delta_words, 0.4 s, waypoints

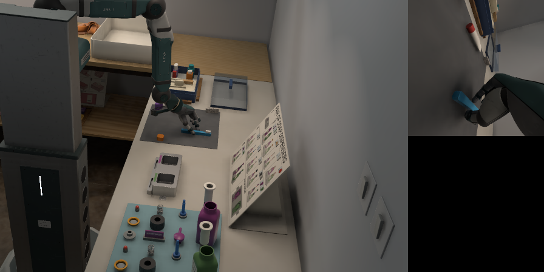R 58 1006 1745, 51 81 -28, 48 0 88, 11, tips 15 28 124, 15 65 126, 6 44 74. Base. Camera 1026, 5 51 86, 100 -10 0

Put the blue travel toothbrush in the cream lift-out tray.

R left 1 down 2 tipaway 0 close 10t500505500i501491500m500500500
